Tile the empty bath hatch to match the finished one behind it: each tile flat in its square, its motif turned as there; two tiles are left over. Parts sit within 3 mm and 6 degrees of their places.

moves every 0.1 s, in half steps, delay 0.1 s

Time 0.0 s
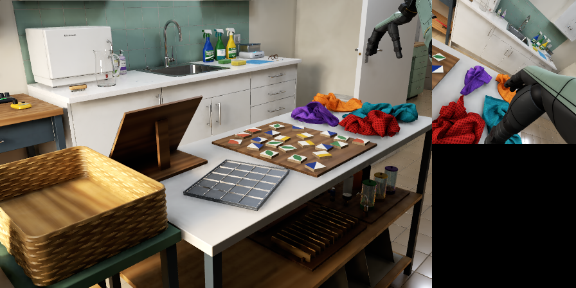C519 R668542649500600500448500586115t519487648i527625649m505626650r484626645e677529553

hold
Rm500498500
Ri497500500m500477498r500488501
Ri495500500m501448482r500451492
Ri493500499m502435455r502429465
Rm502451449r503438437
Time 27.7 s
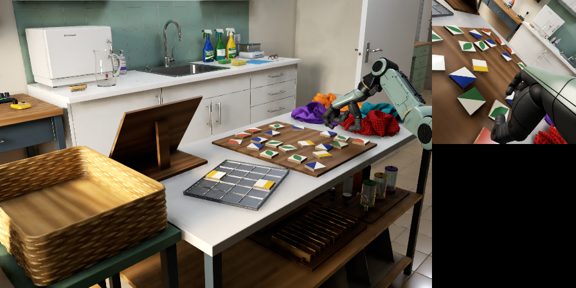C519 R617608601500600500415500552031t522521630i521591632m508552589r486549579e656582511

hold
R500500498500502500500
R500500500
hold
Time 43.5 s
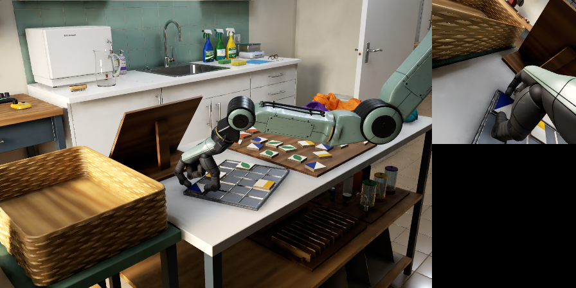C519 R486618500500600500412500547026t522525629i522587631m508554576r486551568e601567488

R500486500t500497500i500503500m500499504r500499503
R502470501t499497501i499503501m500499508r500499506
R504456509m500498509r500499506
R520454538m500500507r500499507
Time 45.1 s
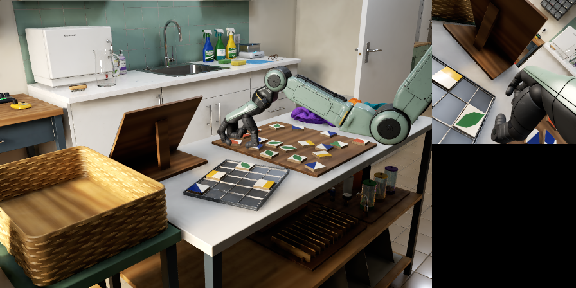C519 R519606558500600500412500547030t521522630i522590631m508552589r486549579e619575507

R553500596
R552504590
R545510579
R530520554
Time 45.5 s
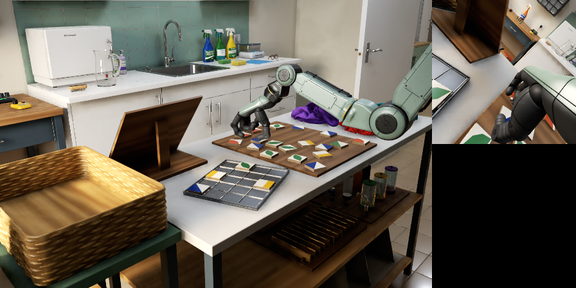C519 R530606578500600500412500547030t521522630i522590631m508552589r486549579e623574515

R515526527
R504518509502502500500
hold
hold
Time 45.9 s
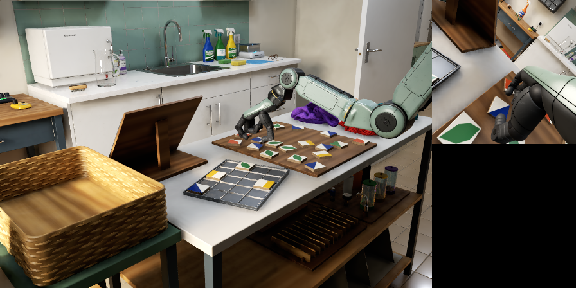C519 R533611584500600500412500548030t521522630i522590631m508552589r486549579e624574518

hold
R500510500
R500520498
R500522498
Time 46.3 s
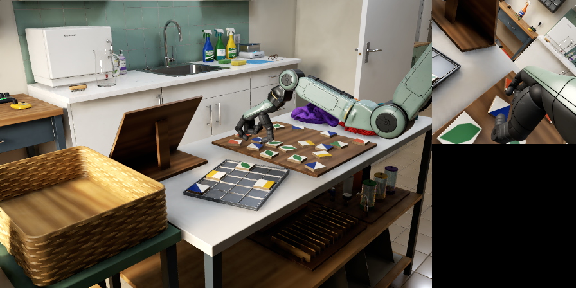C519 R533612584500600500412500548030t521522630i522590631m508552589r486549579e625574518

R502520500
R502514500
R500510500
R500506500
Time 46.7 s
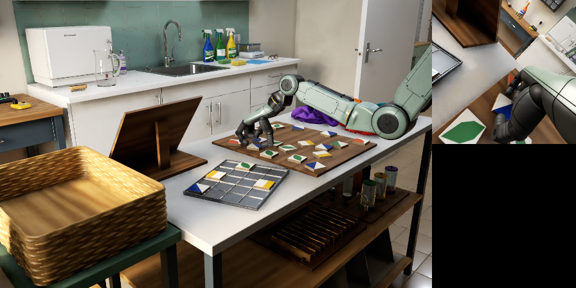C519 R534616584500600500412500548030t521522630i522590631m508552589r486549579e625574517

hold
R500500500
hold
Rt501502499i500498499
Rt501505499i501495499
hold
Ri501496500
